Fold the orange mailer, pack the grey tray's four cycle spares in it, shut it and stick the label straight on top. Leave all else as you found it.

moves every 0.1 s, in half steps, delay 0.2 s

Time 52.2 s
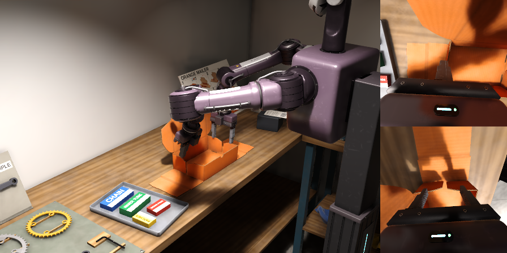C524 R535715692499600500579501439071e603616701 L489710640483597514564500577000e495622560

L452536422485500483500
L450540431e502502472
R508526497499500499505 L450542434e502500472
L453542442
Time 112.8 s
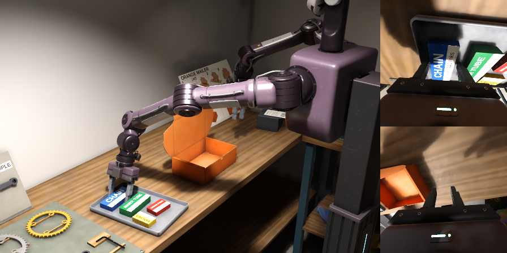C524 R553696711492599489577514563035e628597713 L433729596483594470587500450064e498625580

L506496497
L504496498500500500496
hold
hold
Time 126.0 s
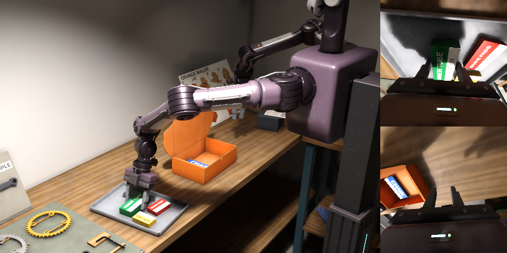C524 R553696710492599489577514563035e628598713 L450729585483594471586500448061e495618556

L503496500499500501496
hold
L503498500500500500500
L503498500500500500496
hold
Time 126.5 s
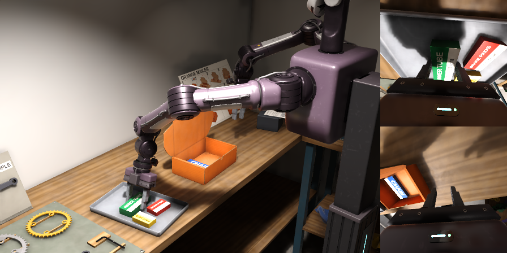C524 R553696710492599489577514563035e628598713 L450729585482594471586500448057e495618557

L504496498500500500496
hold
L503498500500500500496
L503488500500500500505
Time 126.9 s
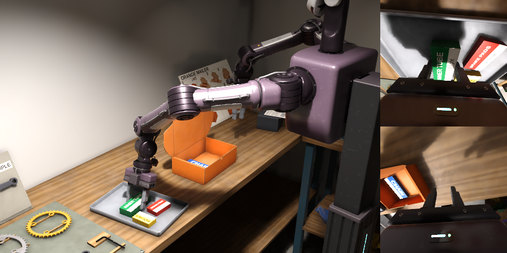C524 R553696710492599489577514563035e628598713 L450729585482594471586500448052e495618556

L503472500
L510452507500504500500
L522438518500508500500
L542436537500516500500
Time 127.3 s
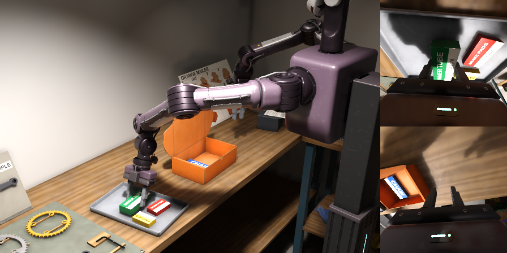C524 R553696710492599489577514563035e628598713 L450724586482594471585500447052e495615554

L571444562500524500500
L577458570499536501500e501478517
L564472560499548501500e498480520
L551482548500556500500
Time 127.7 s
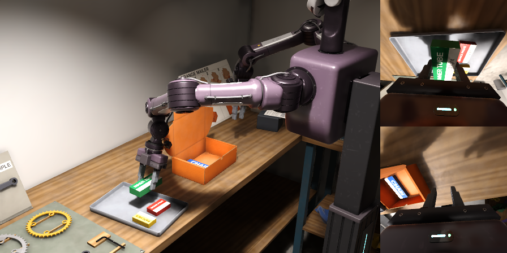C524 R553696710492599489577514563035e628598713 L463712597476594475573500432051e495610553

L545488540501558499500
L544490535501560499500
L544490538500562500500
L545490543500560500500
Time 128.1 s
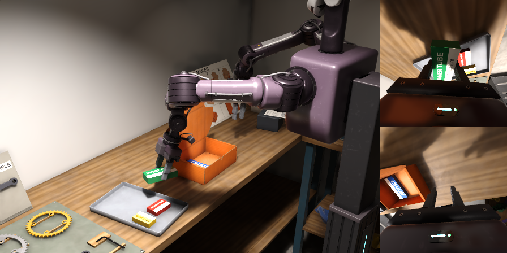C524 R553696710492599489577514563035e628598713 L473709607468594488536500407051e495607551

L547490544500560500500
L547492547500562500500e500488506
L547492547500562500500
L550492552500552500500
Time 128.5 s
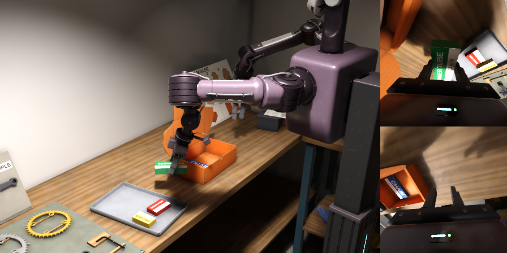C524 R553696711492599489577514563035e628598713 L483708617466594503489500401051e496606551

L556492563501538499500
L560494576501526499500
L563496584500518500500
L562498589500514500500e506498607
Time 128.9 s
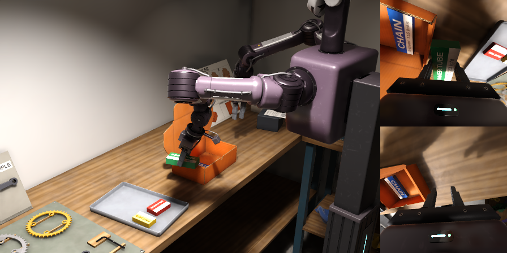C524 R553696710492599489577514563035e628598713 L495706631469594514459500409052e495605560

L561498590500512500500
L561498590501512501500
L561498587501514501500
L558500585500514500500
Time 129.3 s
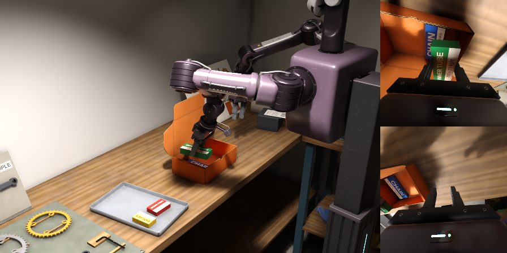C524 R553696711492599489577514563035e628598713 L508706652470594517449500414052e498606583

L553506580501514499500e535510582
L543524562501510499500
L524550533
L510572510
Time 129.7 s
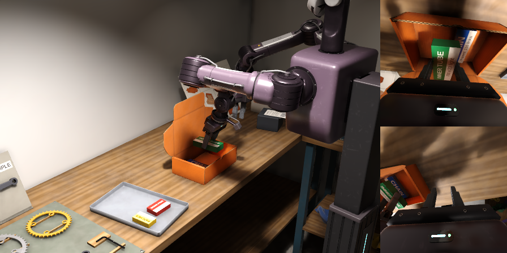C524 R553696711492599489577514563035e628598713 L520709670473594520441500419051e505608600

L501582499
L497572494
L498548496
L501526496
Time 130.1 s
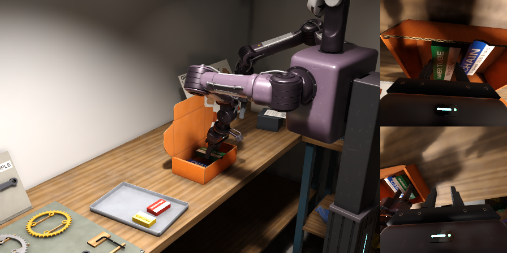C524 R553696711492599489577514563035e628598713 L521726671473594520441500419051e508619604

hold
L503504497
hold
hold
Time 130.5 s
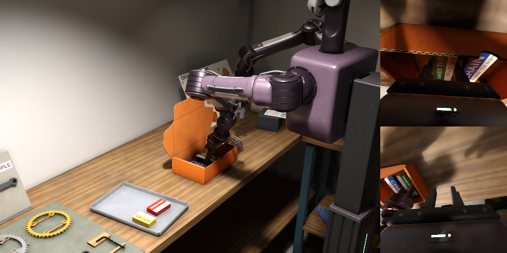C524 R553696711491599489577514563035e628598713 L520729671472594520441500419051e508621604

L500498497
hold
hold
hold
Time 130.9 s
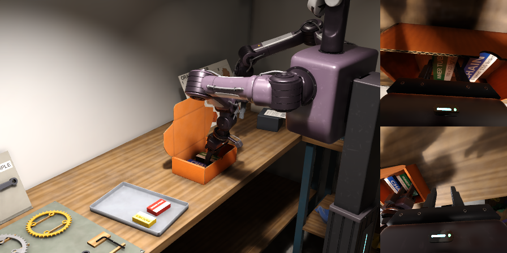C524 R553696711492599489577514563035e628598713 L520729671472594520441500419051e508621604

L501500499500500500513
hold
hold
hold
L500498497
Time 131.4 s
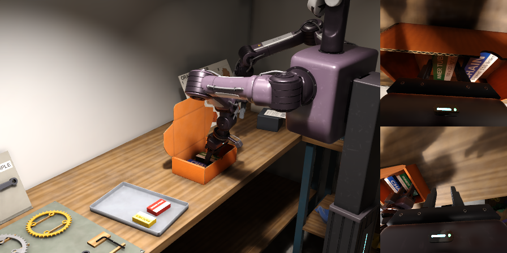C524 R553696711492599489577514563035e628598713 L520729671472594520441500419064e508621605

L501484496
L501466496
L501440496
L503416497
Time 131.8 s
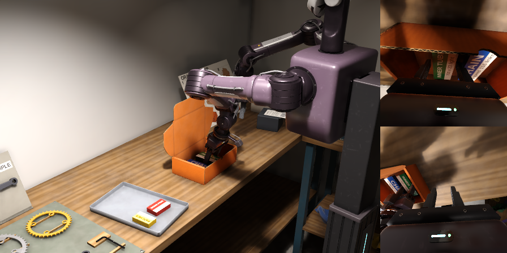C524 R553696711492599489577514563035e628598713 L520726671473594520441500419064e507619604

L491416483500498500500
L476434461500494500500
L458462433500488500500
L442486410500484500500e467484425
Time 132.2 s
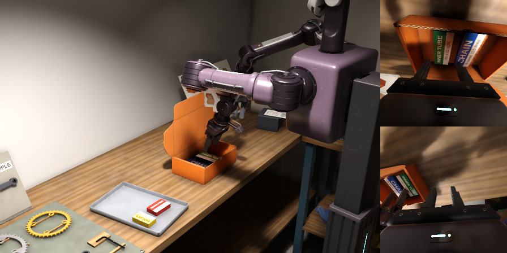C524 R553696711491599489577514563035e628598713 L518709667472594520443500418064e503610597

L435498397500482500500e469484410
L435498394500482500500
L437498394500482500500
L436498396499480501500
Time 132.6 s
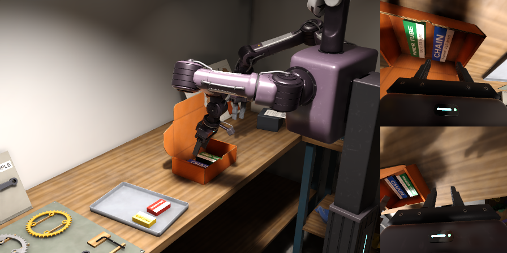C524 R553696711492599489577514563035e628598713 L504707646470594516454501411064e496606577

L442500401497478500500
L448502410499474499500
L455504422500460500500e503502453
L467506436499446501500
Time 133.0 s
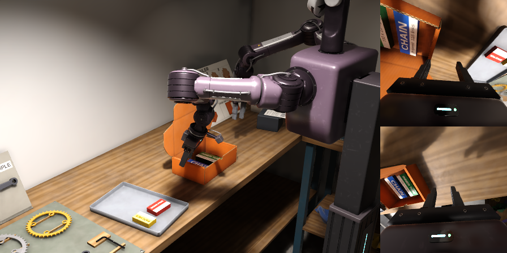C524 R553696710492599489577514563035e628598713 L491707624468594510470500405064e495607554

L476506447499440501500
L477506448499438501500
L480506448500440500500
L480506448500440500500
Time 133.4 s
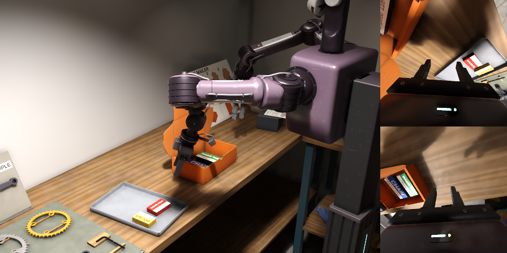C524 R553696711492599489577514563035e628598713 L484709611466594495514500401064e495608551

L482508450500438500500e498502511
L484508452499438501500e499502510
L477512440499448501500
L466520419500458500500
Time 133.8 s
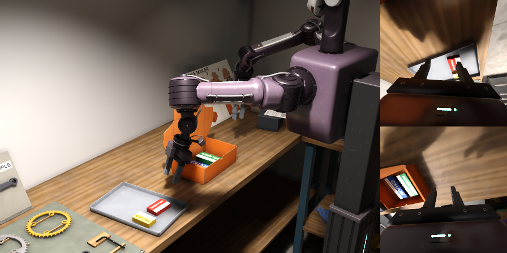C524 R553696710492599489577514563035e628598713 L479711600472594480558500419064e495609550

L468520420500470500500
L475516436500480500500
L486508465500490500500
L497502489
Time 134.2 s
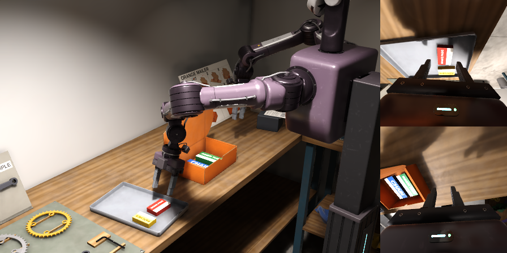C524 R553696710492599489577514563035e628598713 L472716584478594474577500436064e498611540

hold
hold
L503508500499500501496
L501522499
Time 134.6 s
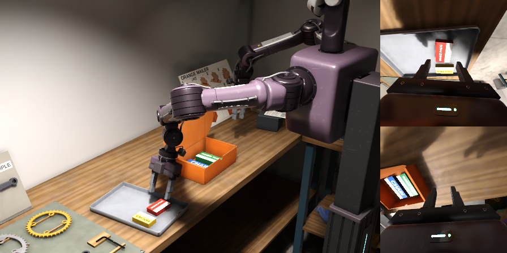C524 R553696711492599489577514563035e628598713 L472716583479594474577500437064e498612539

L500536497
L500546500
L500544500
L503534500e495512523
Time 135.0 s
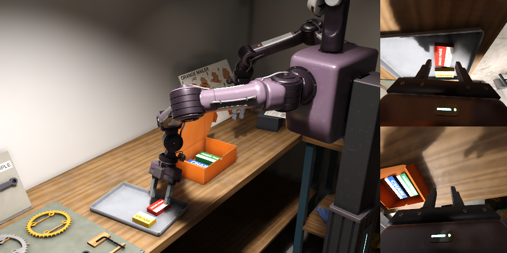C524 R553696710492599489577514563035e628598713 L471724582478594473577500437060e497615543

L504518498e496504516
Le497500509
hold
hold
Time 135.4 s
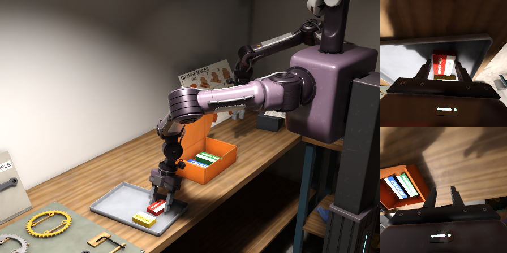C524 R553696710492599489577514563035e628598713 L471729582478594473577500437060e497616545

L503498500500500500496
hold
L503498500500500500496
L503498500
hold
L503498500501500501496
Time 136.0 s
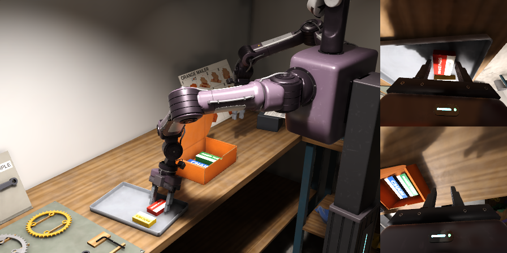C524 R553696710492599489577514563035e628598713 L471729582478594473577500437058e497616545

hold
L501498499500500500496
L503498500500500500496
L503498500
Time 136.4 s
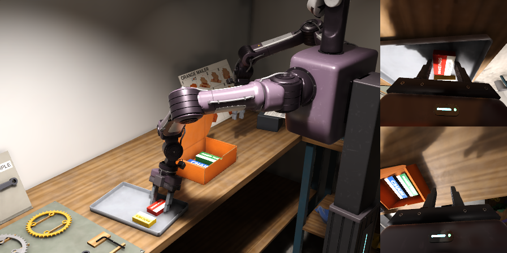C524 R553696710492599489577514563035e628598713 L471729582478594474577500437052e497616545

L503498500500500500496
hold
hold
L503498500500500500496
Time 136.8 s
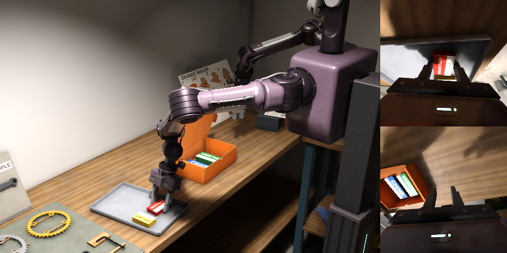C524 R553696710492599489577514563035e628598713 L471729582478594474577500437048e497616545

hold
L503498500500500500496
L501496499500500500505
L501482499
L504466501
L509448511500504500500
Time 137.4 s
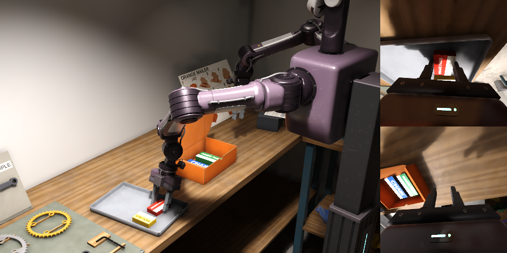C524 R553696710492599489577514563035e628598713 L471729582479594474577500437047e497615544

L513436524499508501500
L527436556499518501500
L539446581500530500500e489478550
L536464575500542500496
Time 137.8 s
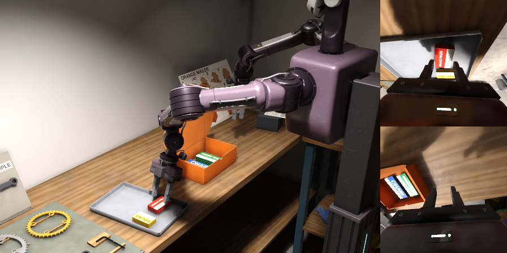C524 R553696710492599489577514563035e628598713 L473717586477594475574500433045e497612544

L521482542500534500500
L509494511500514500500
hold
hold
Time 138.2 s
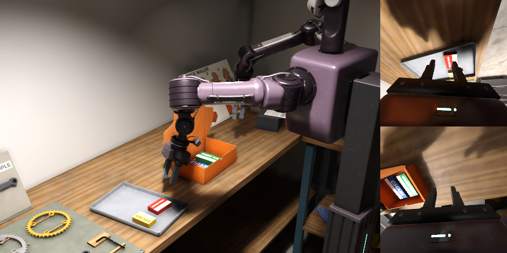C524 R553696711492599489577514563035e628598713 L479711600471594481555500417043e496609549

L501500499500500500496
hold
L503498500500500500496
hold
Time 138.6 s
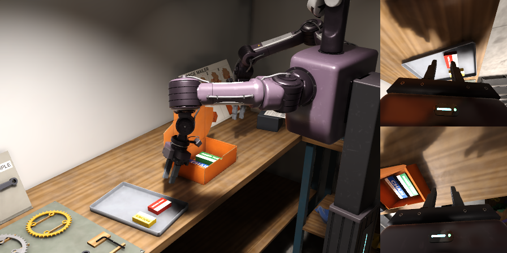C524 R553696710492599489577514563035e628598713 L479711599471594481555500417035e496609549

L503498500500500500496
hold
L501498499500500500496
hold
